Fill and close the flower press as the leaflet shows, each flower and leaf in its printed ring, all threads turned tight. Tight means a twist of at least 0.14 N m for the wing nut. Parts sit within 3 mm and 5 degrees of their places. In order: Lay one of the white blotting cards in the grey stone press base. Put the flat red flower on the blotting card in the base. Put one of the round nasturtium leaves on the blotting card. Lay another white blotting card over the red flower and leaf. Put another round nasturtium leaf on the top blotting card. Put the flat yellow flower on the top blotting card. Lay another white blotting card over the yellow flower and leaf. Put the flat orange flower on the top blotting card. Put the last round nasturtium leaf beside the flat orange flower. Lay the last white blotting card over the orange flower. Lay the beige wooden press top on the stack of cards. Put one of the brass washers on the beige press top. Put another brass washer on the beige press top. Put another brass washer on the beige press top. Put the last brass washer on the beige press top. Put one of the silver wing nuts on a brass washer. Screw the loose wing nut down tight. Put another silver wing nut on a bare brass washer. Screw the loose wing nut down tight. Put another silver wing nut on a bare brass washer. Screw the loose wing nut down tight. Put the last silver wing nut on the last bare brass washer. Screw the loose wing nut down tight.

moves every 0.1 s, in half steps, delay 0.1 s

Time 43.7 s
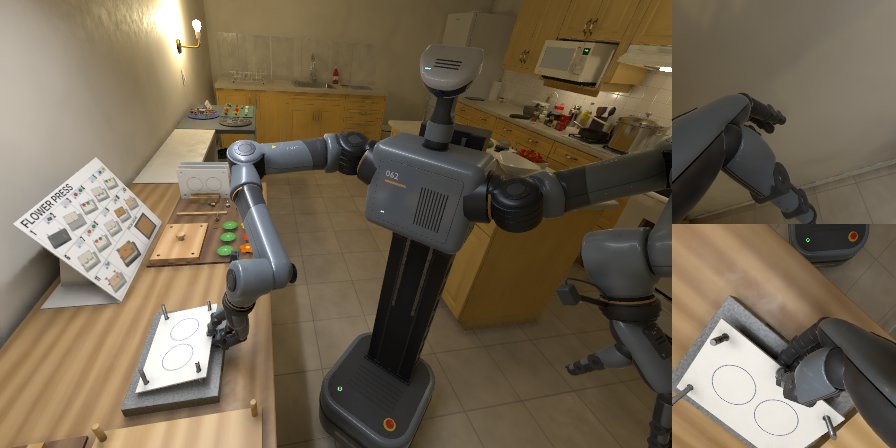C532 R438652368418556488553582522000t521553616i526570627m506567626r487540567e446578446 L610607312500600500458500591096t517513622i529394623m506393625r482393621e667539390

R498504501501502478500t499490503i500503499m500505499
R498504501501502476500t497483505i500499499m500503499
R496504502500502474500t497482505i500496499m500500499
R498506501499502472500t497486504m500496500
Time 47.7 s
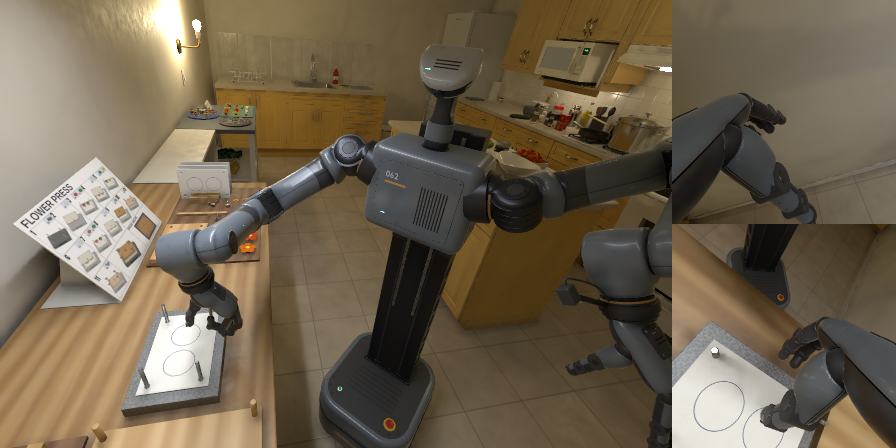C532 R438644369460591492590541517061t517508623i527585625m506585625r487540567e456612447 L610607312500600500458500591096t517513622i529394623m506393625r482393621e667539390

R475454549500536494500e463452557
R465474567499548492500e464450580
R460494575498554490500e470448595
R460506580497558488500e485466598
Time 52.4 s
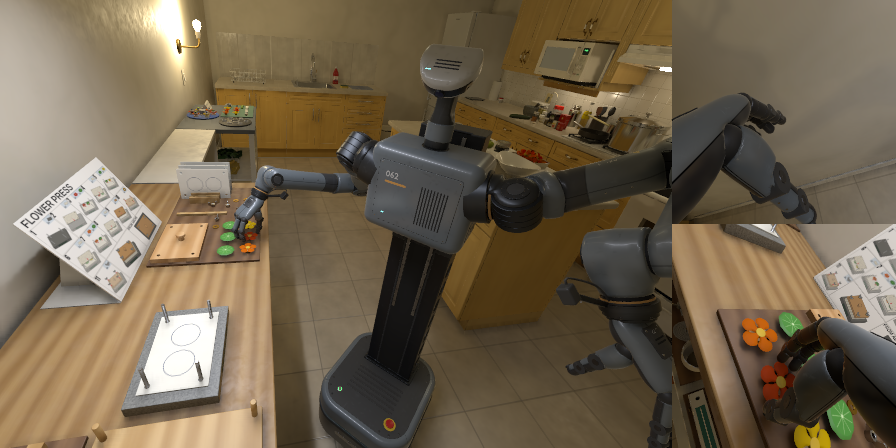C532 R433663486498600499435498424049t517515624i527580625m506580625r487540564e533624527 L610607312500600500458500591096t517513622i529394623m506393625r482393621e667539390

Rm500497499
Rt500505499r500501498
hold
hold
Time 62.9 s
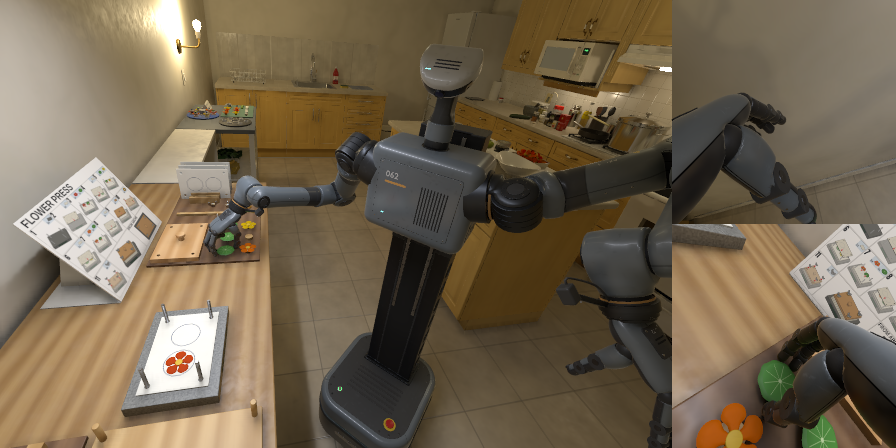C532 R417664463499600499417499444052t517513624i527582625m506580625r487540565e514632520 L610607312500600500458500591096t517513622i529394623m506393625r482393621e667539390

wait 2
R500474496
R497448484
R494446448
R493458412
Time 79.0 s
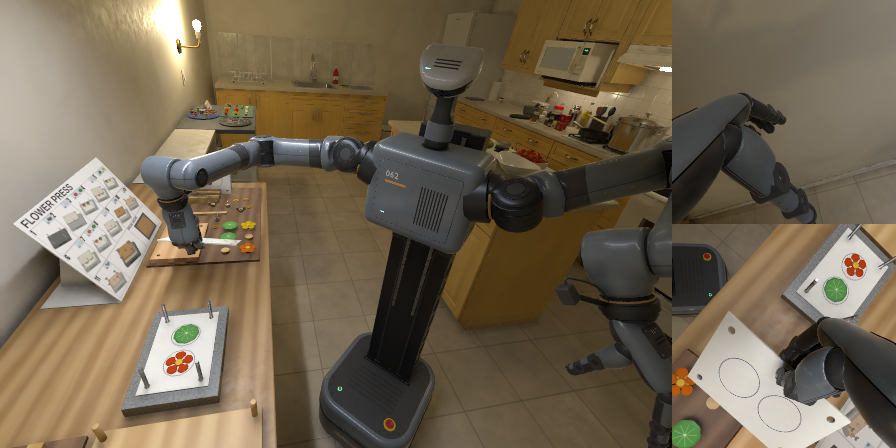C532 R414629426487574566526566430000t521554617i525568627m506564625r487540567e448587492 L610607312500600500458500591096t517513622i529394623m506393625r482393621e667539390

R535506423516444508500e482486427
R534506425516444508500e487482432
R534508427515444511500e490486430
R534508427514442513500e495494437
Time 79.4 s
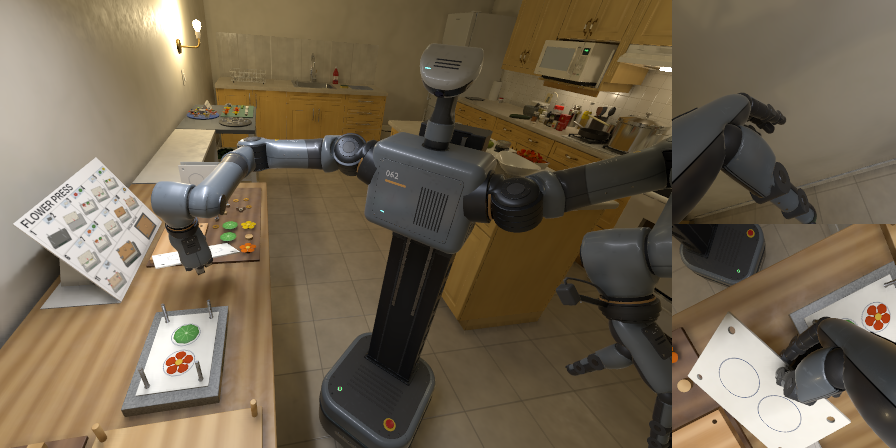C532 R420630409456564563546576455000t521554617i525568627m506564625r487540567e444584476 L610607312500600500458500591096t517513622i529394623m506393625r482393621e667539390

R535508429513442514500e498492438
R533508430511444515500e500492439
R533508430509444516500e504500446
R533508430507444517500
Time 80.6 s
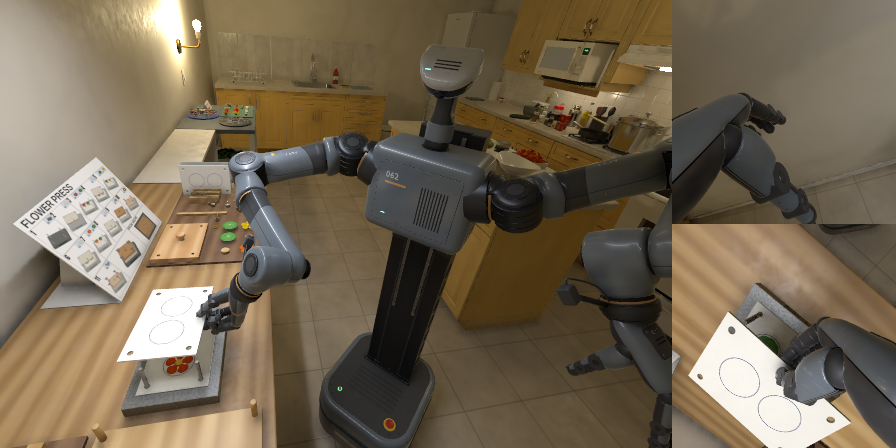C532 R435637367406531488529594518000t521554617i525568627m506564625r487540567e447586447 L610607312500600500458500591096t517513622i529394623m506393625r482393621e667539390

R499500503500498500500
hold
hold
hold
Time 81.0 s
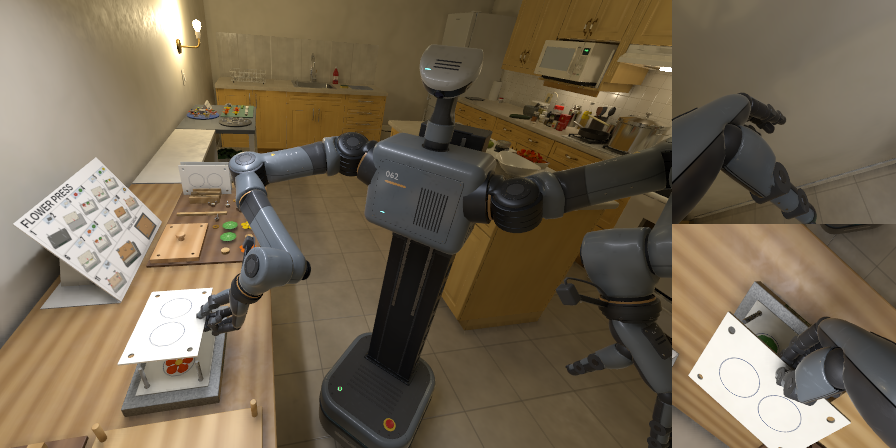C532 R435637367406531487529594519000t521554617i525568627m506564625r487540567e447587447 L610607312500600500458500591096t517513622i529394623m506393625r482393621e667539390

R506514500505500502500
R511528500510500502500
R509534501510500502500
R504530500507500501500
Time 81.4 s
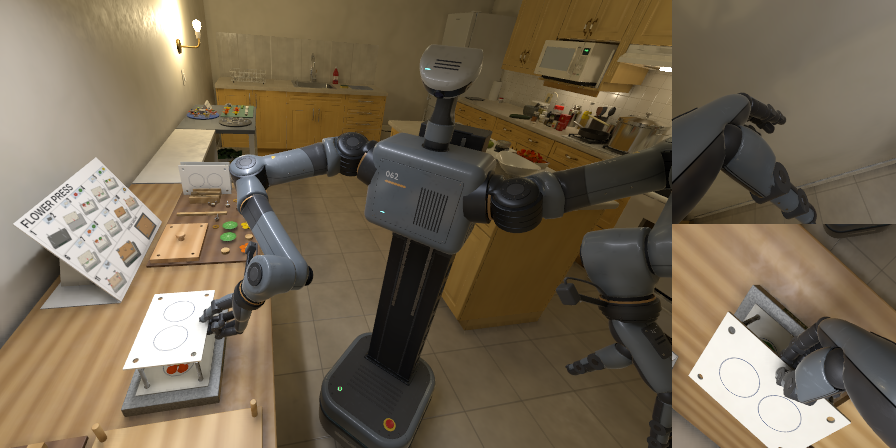C532 R436641367406531488528593523000t521554617i525568627m506564625r487540567e447588445 L610607312500600500458500591096t517513622i529394623m506393625r482393621e667539390

R504524500
R502516499
R500508500
hold
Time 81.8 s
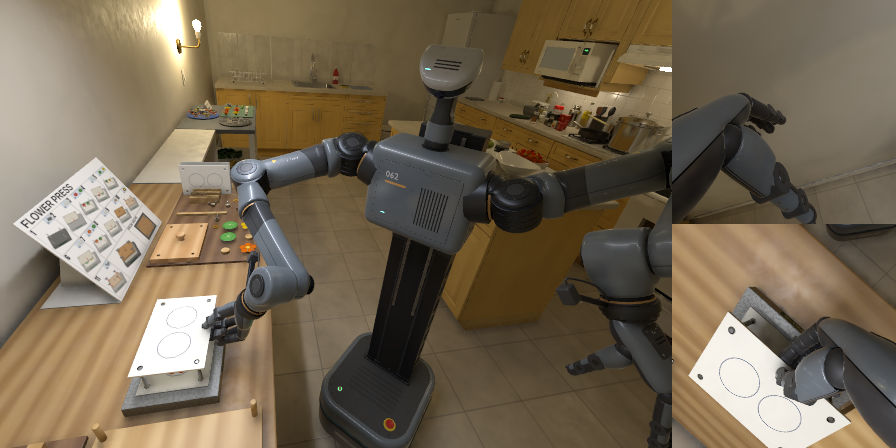C532 R437645367405531489527593525000t521554617i525568627m506564625r487540567e448591443 L610607312500600500458500591096t517513622i529394623m506393625r482393621e667539390

hold
hold
R501514502502498499500
R499528503503498497500
R498530501503500492500
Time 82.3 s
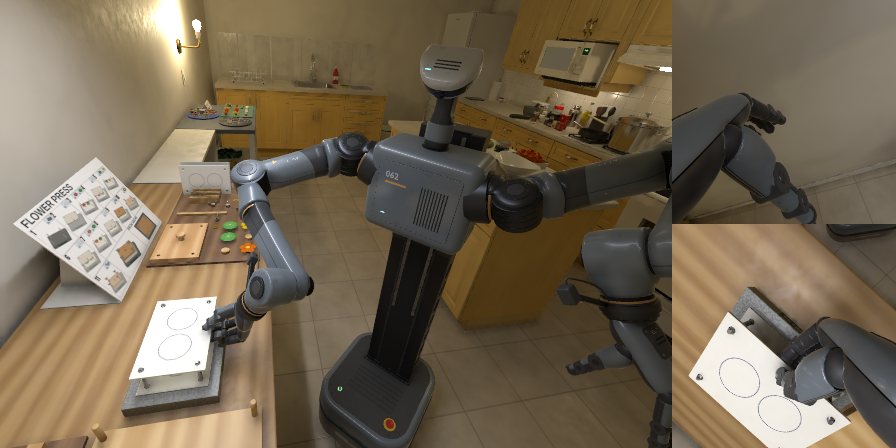C532 R437647367406532488528592526000t521554617i525568627m506564625r487540567e449591444 L610607312500600500458500591096t517513622i529394623m506393625r482393621e667539390

R497520499502500488500
R499514498501500487500
R498508501502500488500
hold
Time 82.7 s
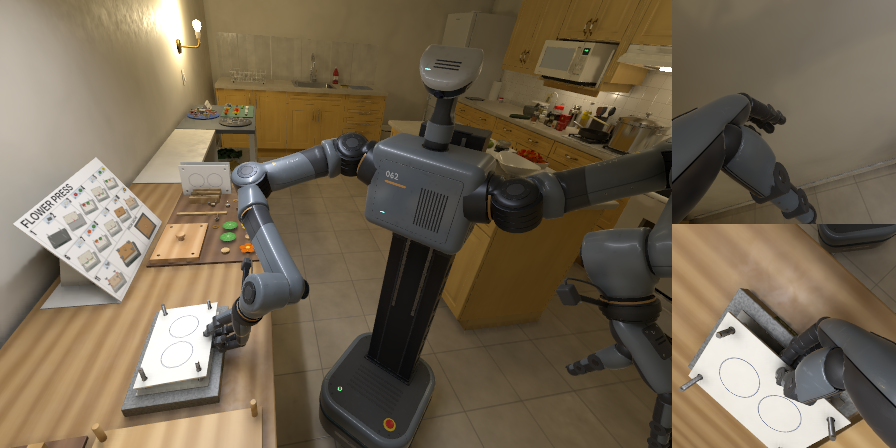C532 R437652367409539489535590527000t521554617i525568627m506564625r487540567e449593444 L610607312500600500458500591096t517513622i529394623m506393625r482393621e667539390

hold
hold
R500500500500500496500t500502499i500495499m500500499
R500500500499500492500t500501500i500499500m500499500
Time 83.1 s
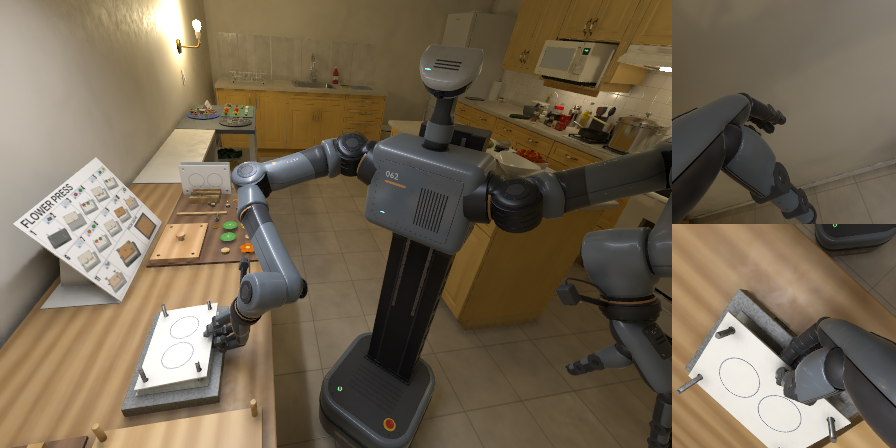C532 R437652367410541489537589528000t521554617i525568627m506564625r487540567e449593444 L610607312500600500458500591096t517513622i529394623m506393625r482393621e667539390

R501500502500502489500t500499500i500501500m500501500
R501500502500502489500t500499500i500501500m500501500
R501500502498502486500t500498499i500502499m500501499
R503500501499502483500t500498500i500503500m500502500
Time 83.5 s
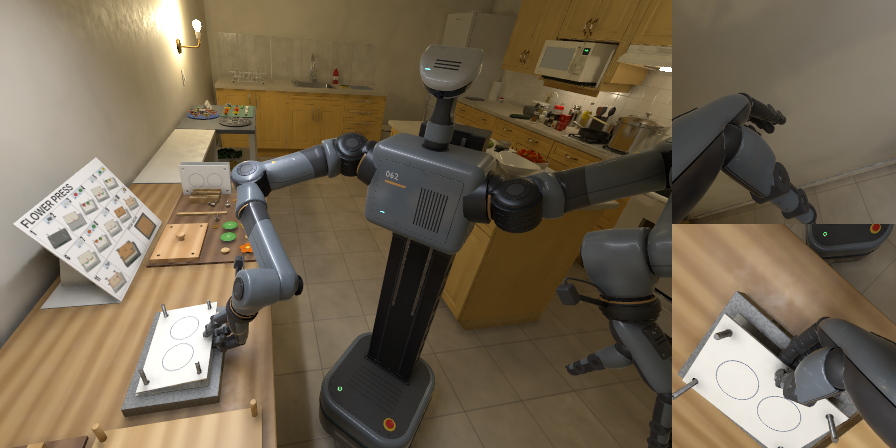C532 R437653367413548490544586527000t521552618i526570627m506567626r487540567e448592445 L610607312500600500458500591096t517513622i529394623m506393625r482393621e667539390

R503500501498502479500t498485503i500502499m500504499
R501502502499502477500t497482505i500498499m500503499
R501502502498504475500t497483504i500496498m500501499
R501502502497504473500t498489503i500496499m500498500
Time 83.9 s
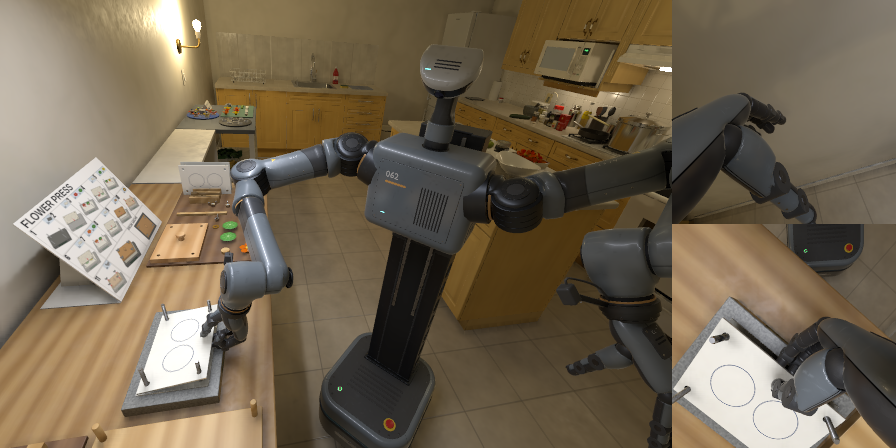C532 R438654368422561490558578525017t519537621i526571626m506570625r487540567e448592447 L610607312500600500458500591096t517513622i529394623m506393625r482393621e667539390

R499504503497504473500i500497499m500496500
R500504504498504470500t499497501i500498500
R501504502498504470500t499498500
R501504502498504470500i500499500
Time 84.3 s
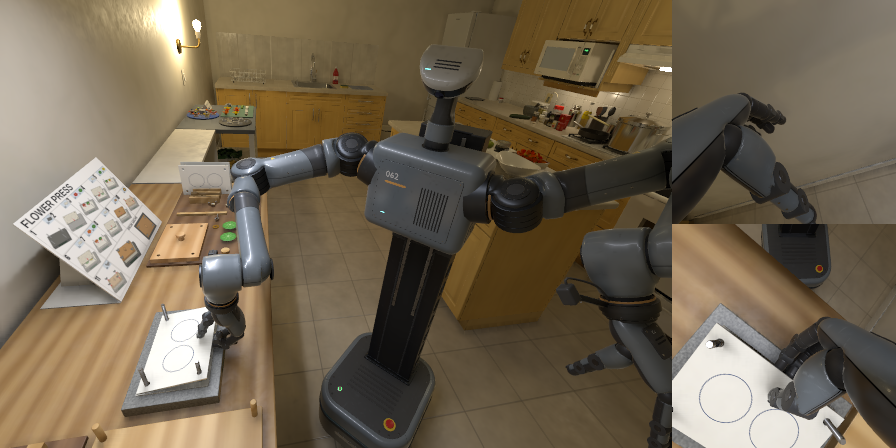C532 R438655368436576491573564522022t517529624i525567625m506567625r487540567e447592450 L610607312500600500458500591096t517513622i529394623m506393625r482393621e667539390

R499506503498504470500t500499500e498494505
R497506503498504470500
R499506503498504475500
R501506502498502479500
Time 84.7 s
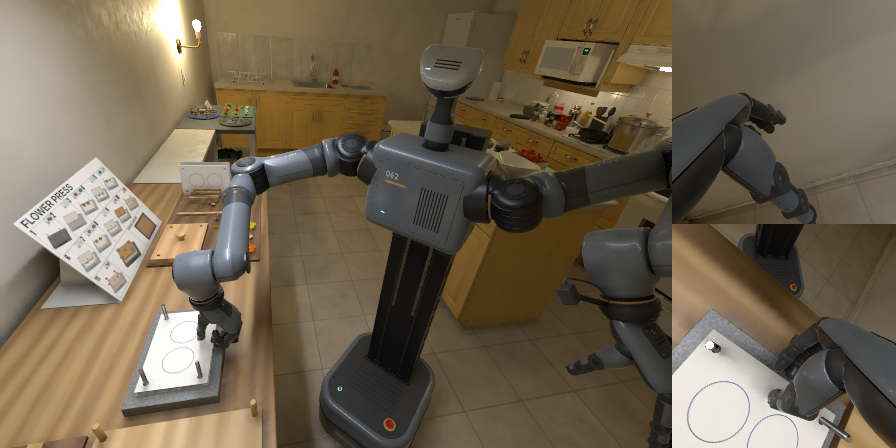C532 R439656369453588492586547519022t517528624i525566625m506566625r487540567e447591451 L610607312500600500458500591096t517513622i529394623m506393625r482393621e667539390

hold
R498500501500500496500
hold
hold
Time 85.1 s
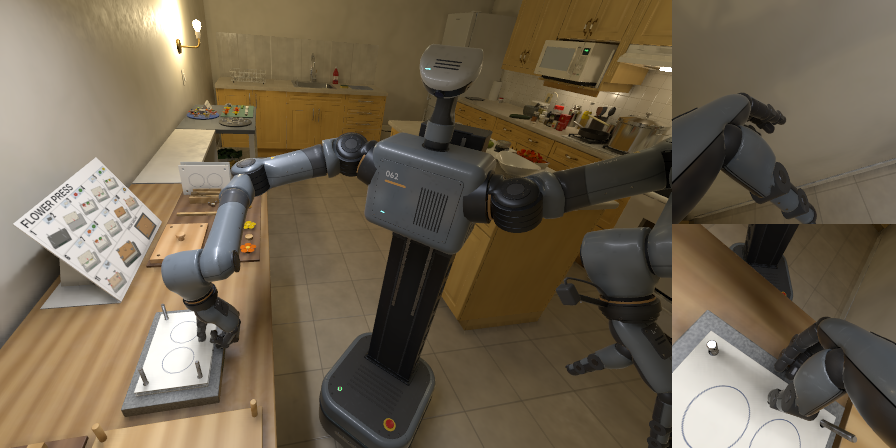C532 R439657369460591492590541518022t517528624i525566625m506566625r487540567e447592451 L610607312500600500458500591096t517513622i529394623m506393625r482393621e667539390

R500472500t500497500i500503500m500503500
R499442503500502500500t500491500i501508500m500508500
R492416512500504500500t500486500i501513500m500513500
R485410526501510497500t500484500i501516500m500516500
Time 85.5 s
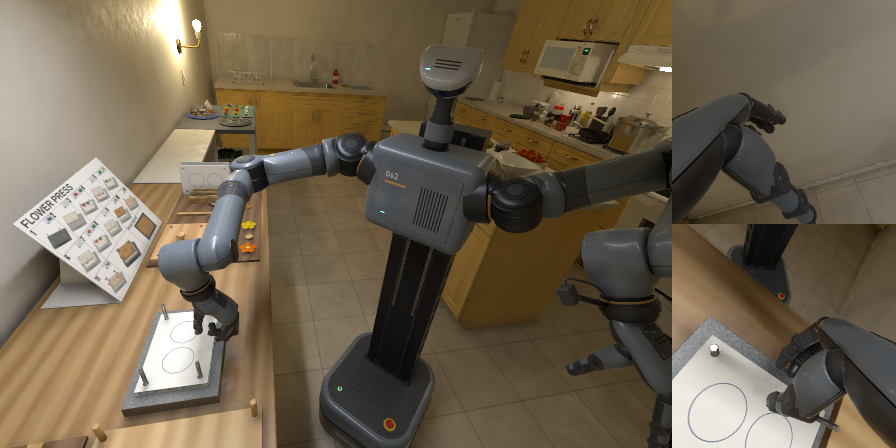C532 R439649369460591492590541517034t517522624i526572625m506572625r487540567e446590452 L610607312500600500458500591096t517513622i529394623m506393625r482393621e667539390

R467424551501518493500i501511500
R451448575500526489500
R441480592501532487500
R436502601501536487500e498476583
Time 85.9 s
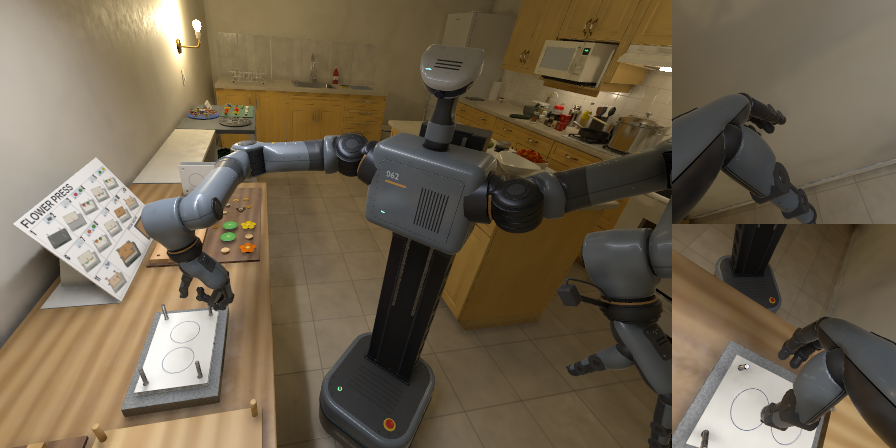C532 R431635381464593497593536503060t517509624i527585625m506585625r487540567e444583462 L610607312500600500458500591096t517513622i529394623m506393625r482393621e667539390

R440514605501536487500e504470587
R447514607499536487500
R453516611497536488500
R459516615497534488500
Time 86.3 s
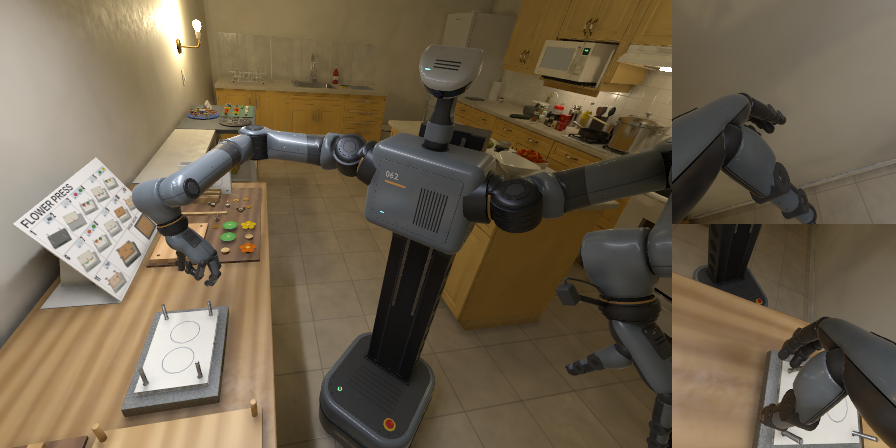C532 R419638405474596505594526478061t517508624i527585625m506586625r487540567e444577480 L610607312500600500458500591096t517513622i529394623m506393625r482393621e667539390

R467516618497534488500
R472514618495534489500
R479514620495534489500
R486514621495534489500
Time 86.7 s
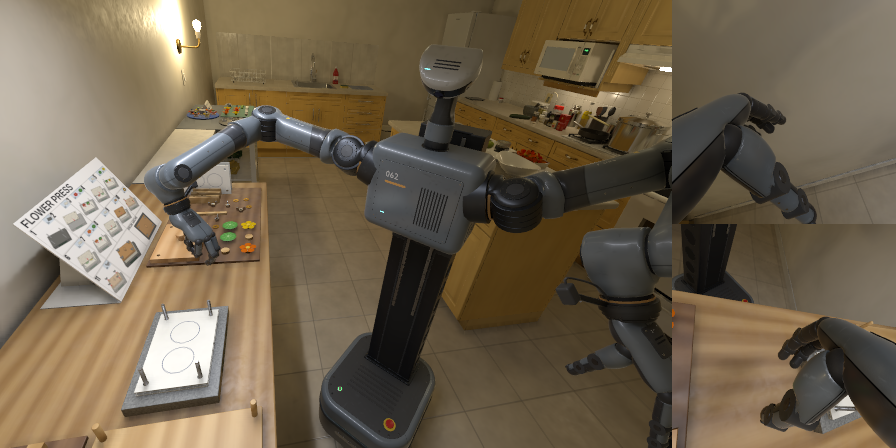C532 R413641430484598507587518454061t517508624i527585625m506586625r487540567e450566497 L610607312500600500458500591096t517513622i529394623m506393625r482393621e667539390

R490516621494534490500
R495514622494532490500
R502514623494532490500
R505514620492530492500
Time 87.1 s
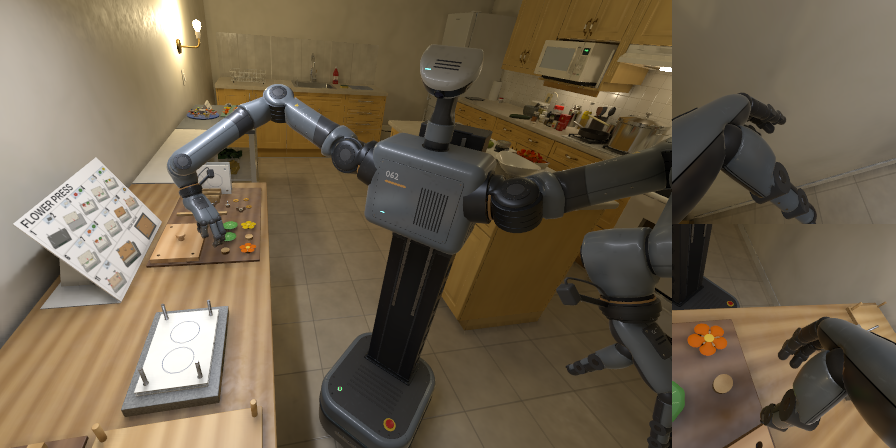C532 R412644456493600505574509433061t517508624i527585625m506586625r487540567e459553505 L610607312500600500458500591096t517513622i529394623m506393625r482393621e667539390

R506514602493526494500
R504510583495520493500
R503512570497518493500
R505524552498514494500
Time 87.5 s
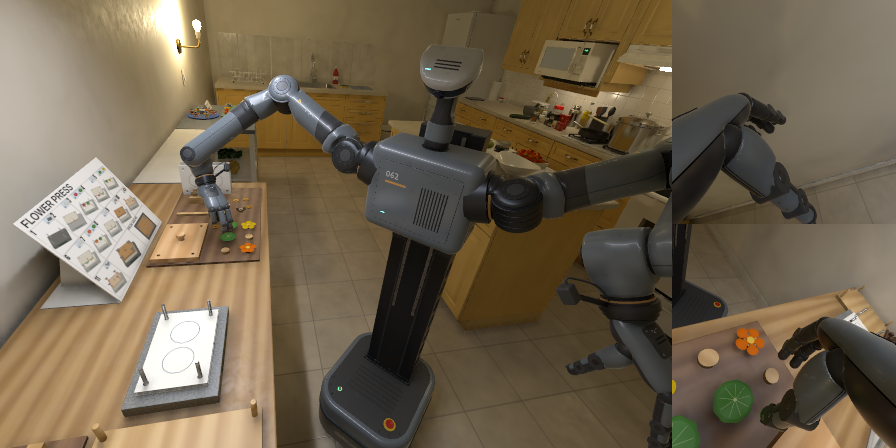C532 R413647477498600501561502421061t517508624i527585625m506586625r487540567e463546507 L610607312500600500458500591096t517513622i529394623m506393625r482393621e667539390

R505536533498508496500
R503530516
R500512506
hold
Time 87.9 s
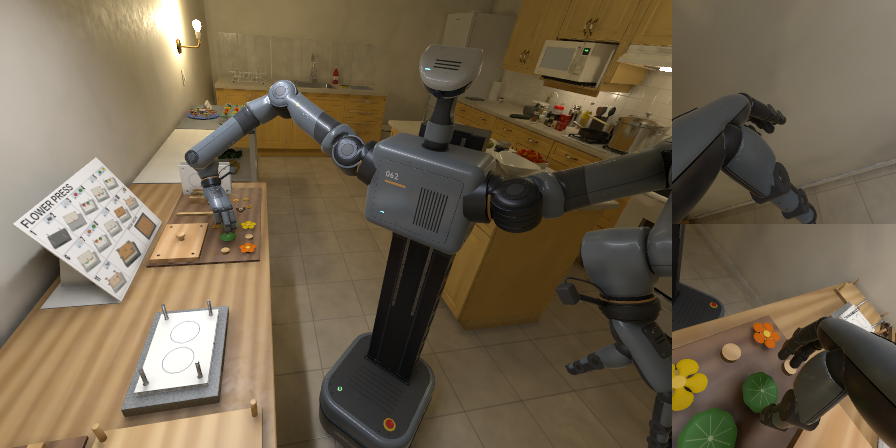C532 R413653483500600499556499417061t517508624i527585625m506586625r487540567e463550509 L610607312500600500458500591096t517513622i529394623m506393625r482393621e667539390

hold
hold
hold
R500518500500502500500
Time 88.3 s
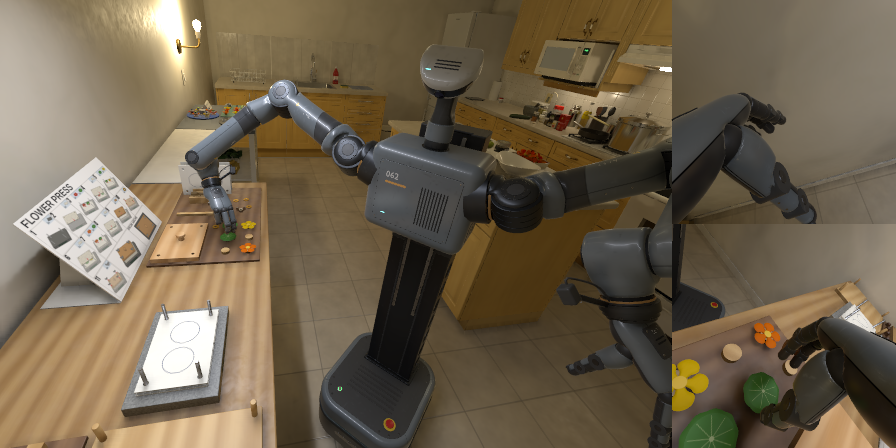C532 R414653483500600500556500417061t517508624i527585625m506586625r487540567e463550509 L610607312500600500458500591096t517513622i529394623m506393625r482393621e667539390

R499536498
R499540498
R500538500499500503500
R500532500
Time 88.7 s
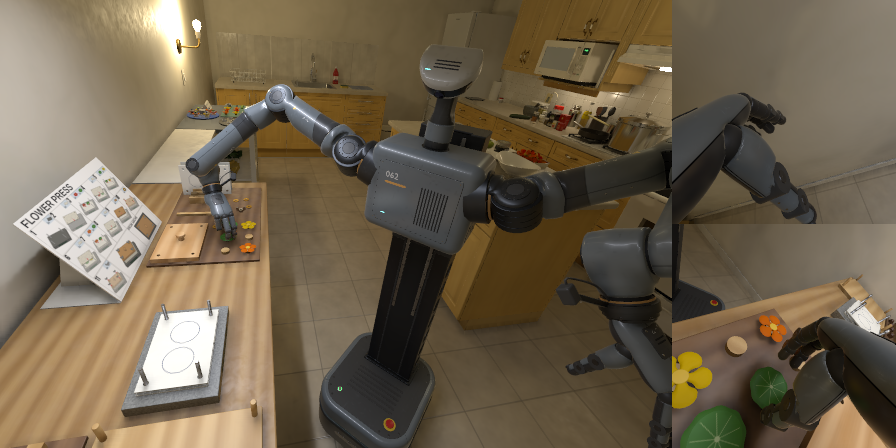C532 R414660483500600500555500417061t517508624i527585625m506586625r487540567e461553509 L610607312500600500458500591096t517513622i529394623m506393625r482393621e667539390

R500526500500500500500
R501514502
hold
hold
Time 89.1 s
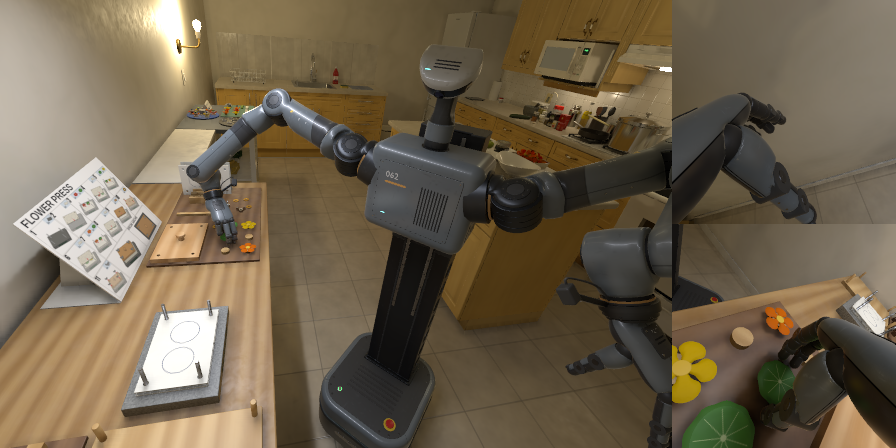C532 R414664483500600499556500417061t517508624i527585625m506586625r487540567e459556507 L610607312500600500458500591096t517513622i529394623m506393625r482393621e667539390

R500500500
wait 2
Rt500504500i500497500m500497500
Rt500506500i500495500m500495500
R500498500m500495500
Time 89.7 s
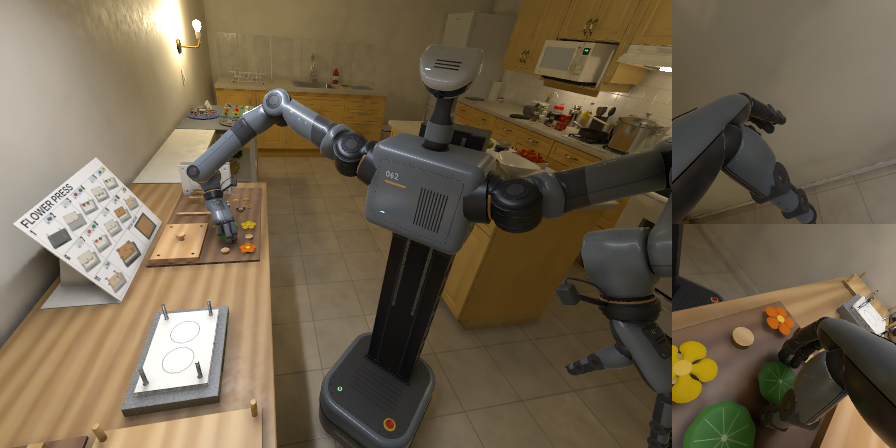C532 R414664483500600499555500417059t517509624i527585625m506585625r487540567e459556507 L610607312500600500458500591096t517513622i529394623m506393625r482393621e667539390

Rt500502500i500499500m500499500
Rr500500499
Ri500499500
Rt500501500r500500498
Rm500499500
hold
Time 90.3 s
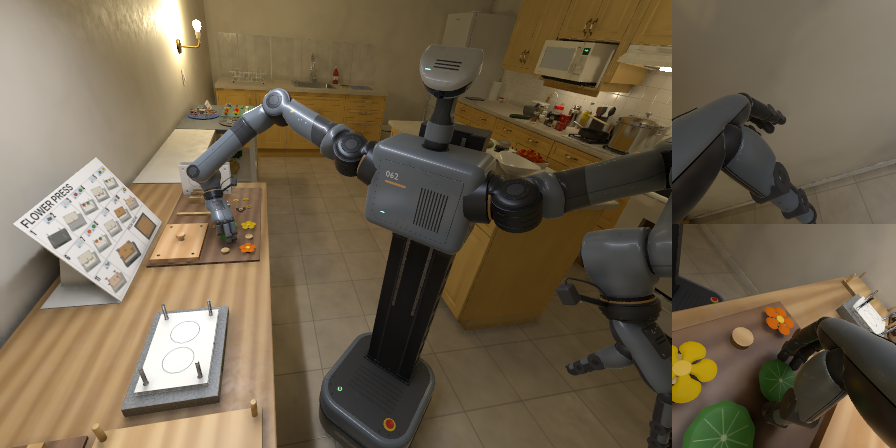C532 R414664483500600499555500417053t517513624i527582625m506582625r487540565e459556507 L610607312500600500458500591096t517513622i529394623m506393625r482393621e667539390

hold
R500472494
R500446478t500502500e527484528
R499448442
R502466402
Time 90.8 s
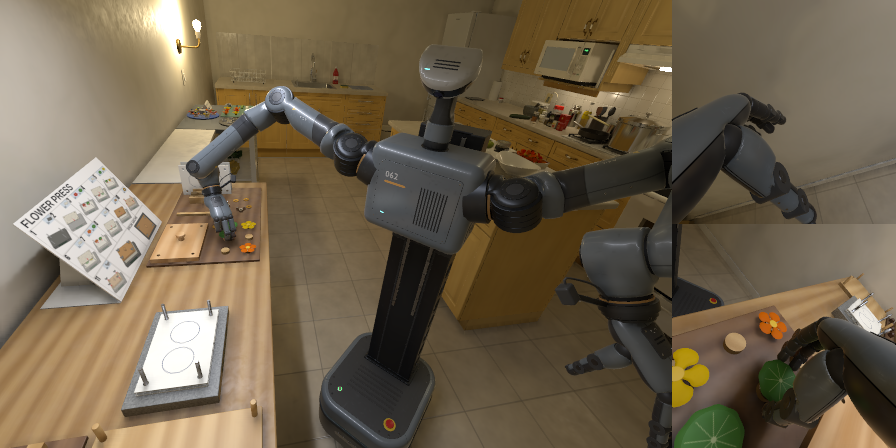C532 R413659481500600500555500417052t517513624i527582625m506581625r487540564e462554510 L609607312500600500458500591096t517513622i529394623m506393625r482393621e667539390

R500480381
R497486369
R499488368
R502486371
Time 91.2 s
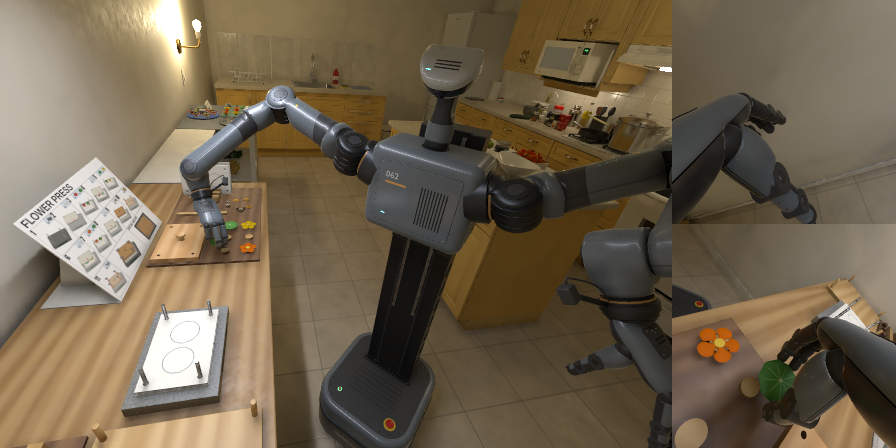C532 R413653457500600500556500417052t517513624i527582625m506581625r487540564e460554508 L610607312500600500458500591096t517513622i529394623m506393625r482393621e667539390

R505486372
R507488371
R508488371
R509488372
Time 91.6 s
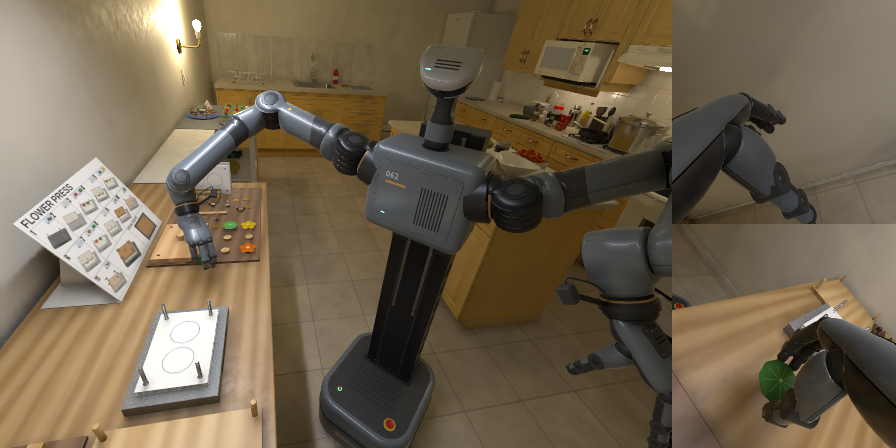C532 R414650429500600500556500417052t517513624i527582625m506581625r487540564e453557498 L610607312500600500458500591096t517513622i529394623m506393625r482393621e667539390

R511486372497500499500e472510427
R516486372e475506419
R518486373
R521488374
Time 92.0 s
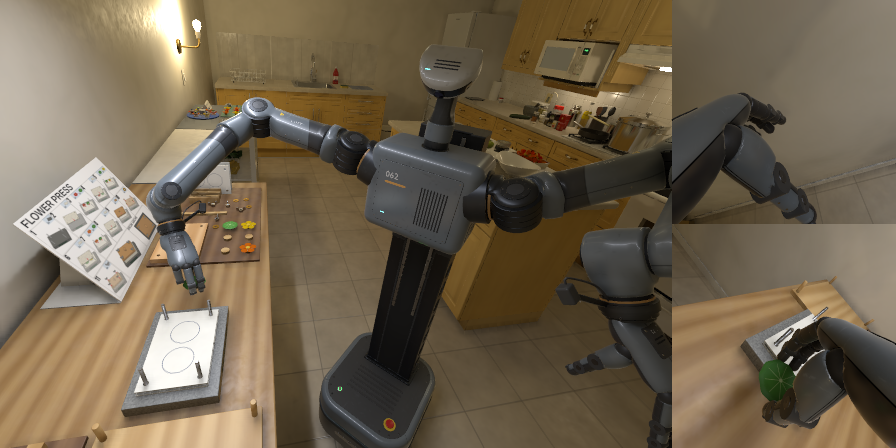C532 R416647402501600499556499417052t517513624i527582625m506581625r487540564e446560482 L610607312500600500458500591096t517513622i529394623m506393625r482393621e667539390

R521488374
R523488375e496512408
R524488377498498501500e504510401
R523490384
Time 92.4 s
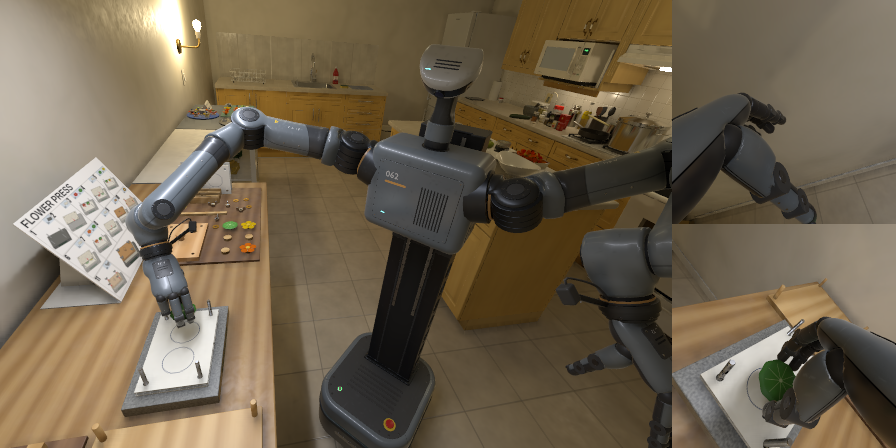C532 R421645375501600499556499417052t517513624i527582625m506581625r487540564e444563463 L610607312500600500458500591096t517513622i529394623m506393625r482393621e667539390

R517510417
R509528455
R503526486
hold
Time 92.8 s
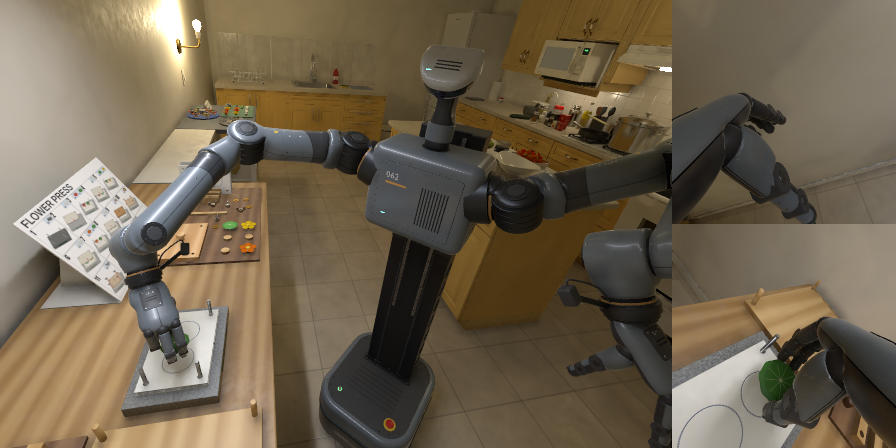C532 R425647356501600499557499418052t517513624i527582625m506581625r487540564e446567447 L610607312500600500458500591096t517513622i529394623m506393625r482393621e667539390

hold
hold
R500500500
hold
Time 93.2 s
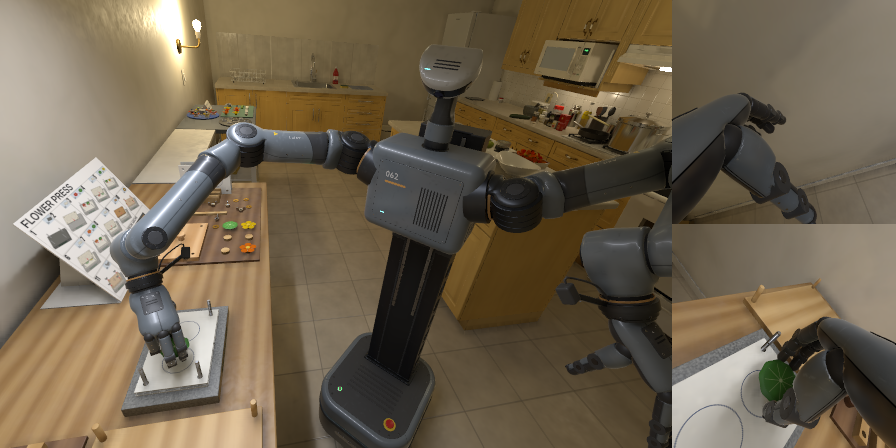C532 R425648356501600499556498417052t517513624i527582625m506581625r487540564e446568446 L610607312500600500458500591096t517513622i529394623m506393625r482393621e667539390

R500502500
R498514501
R499526503501500502500
R499532503
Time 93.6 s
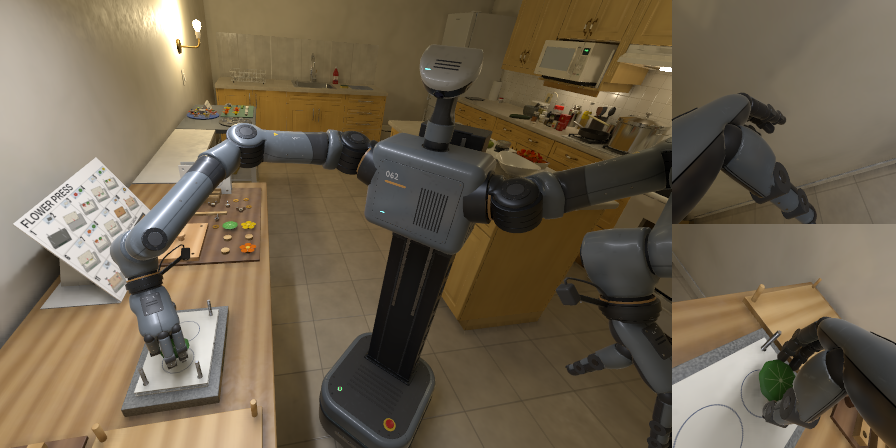C532 R424649356501600499556498417052t517513624i527582625m506581625r487540564e446568446 L610607312500600500458500591096t517513622i529394623m506393625r482393621e667539390

R500530500
R500524500
R500518500
R499512503e499514503 Le500500500
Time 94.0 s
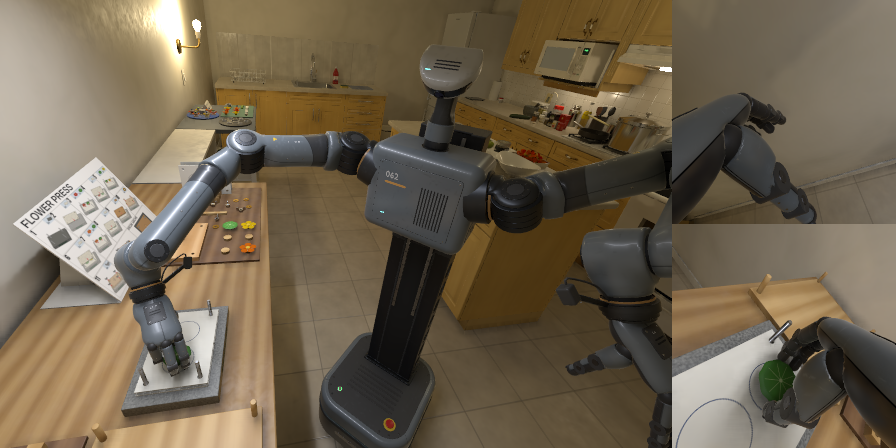C532 R424655356500600499556499417052t517513624i527582625m506581625r487540564e446572445 L610607312500600500458500591096t517513622i529394623m506393625r482393621e667539390

Rt501501500
hold
hold
Rt500501500
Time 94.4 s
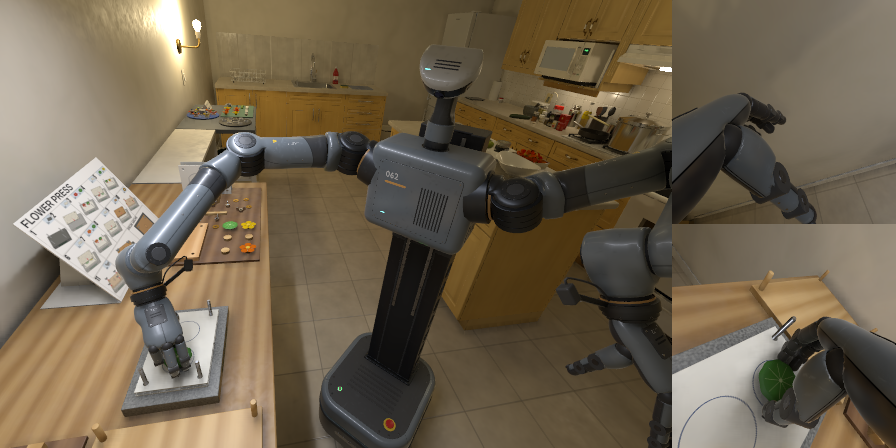C532 R424657356500600499556499417052t517513624i527582625m506581625r487540564e446573445 L610607312500600500458500591096t517513622i529394623m506393625r482393621e667539390

hold
Rt500499500i500501500m500501500
Rt500498500i500502500m500502500
hold
hold
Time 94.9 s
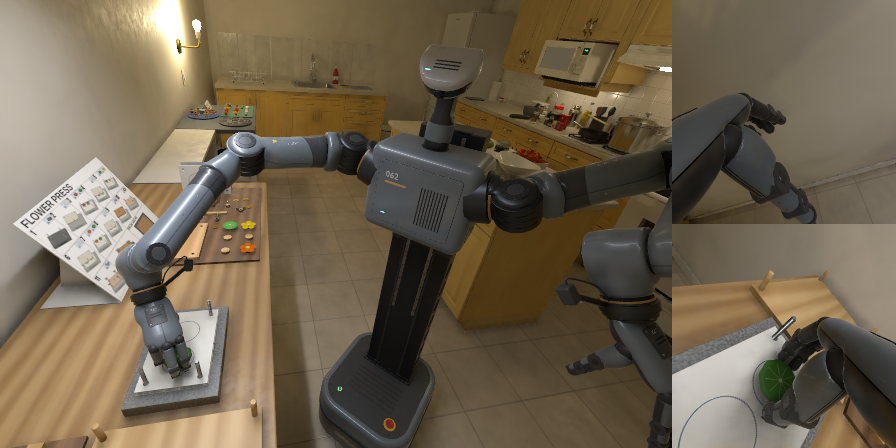C532 R424657356500600499556499417054t517512624i527583625m506582625r487540564e446573445 L610607312500600500458500591096t517513622i529394623m506393625r482393621e667539390

hold
hold
R500498500
hold
Rt500499500m500501500r500500501
hold
Rr500500502
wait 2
R497476512t500498500i500502500m500502500
R493456529500504500500
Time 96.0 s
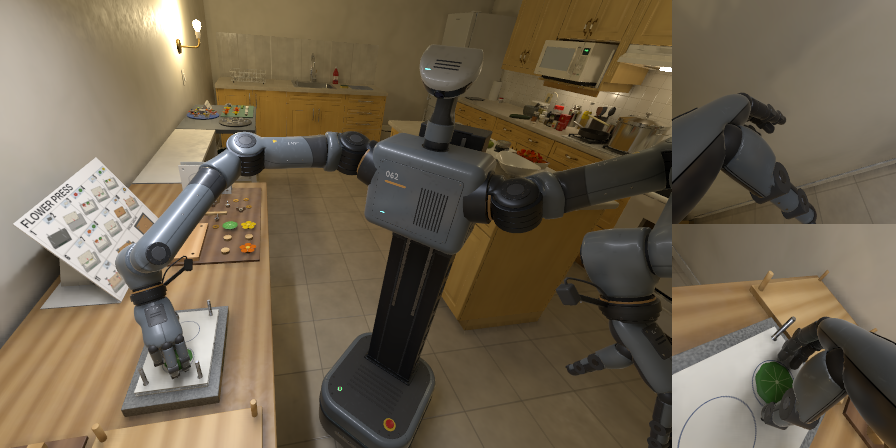C532 R424656356500600499556499417057t517510624i527584625m506584625r487540567e446573445 L610607312500600500458500591096t517513622i529394623m506393625r482393621e667539390

R481462564500508500500t500498500
R473484600500510500500
R468496620499512498500e494472600
R468498620499514498500e502474597
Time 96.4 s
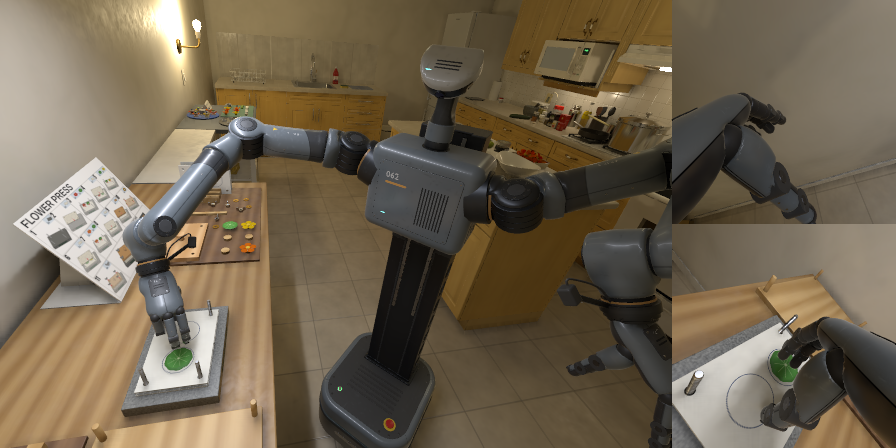C532 R420650372499600499551499414060t517508624i527585625m506585625r487540567e444567459 L610607312500600500458500591096t517513622i529394623m506393625r482393621e667539390

R472498620502514499500e509476594
R477498620502514499500e516476589
R481496621502512499500
R487498623502512499500
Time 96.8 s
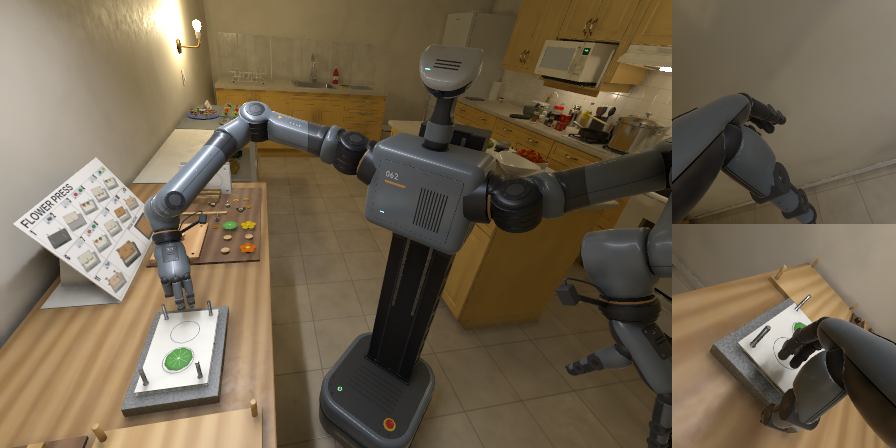C532 R414649398500600499542499409060t517508624i527585625m506585625r487540567e446561480 L610607312500600500458500591096t517513622i529394623m506393625r482393621e667539390

R490498626501512497500
R494498624499514498500
R499498622500514500500
R504498622502512499500
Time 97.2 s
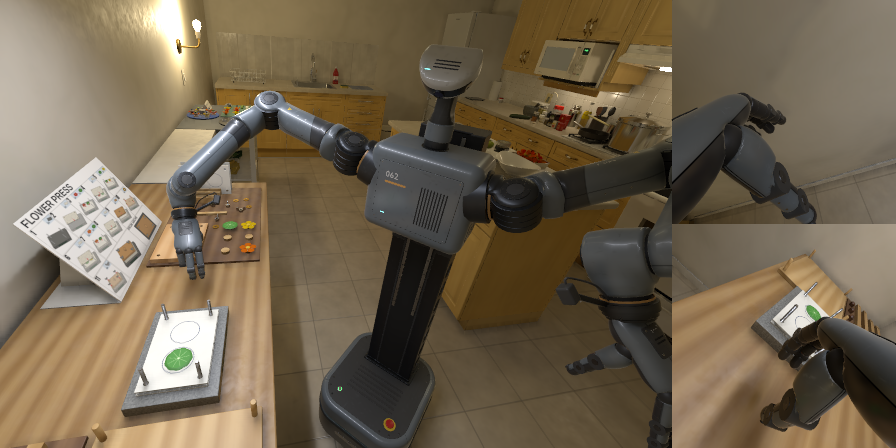C532 R412649425500600498532499405060t517508624i527585625m506585625r487540567e453557499 L609607312500600500458500591096t517513622i529394623m506393625r482393621e667539390

R509498624502512499500
R513498623502512499500
R517498623502512499500e557484554
R519498622501510497500
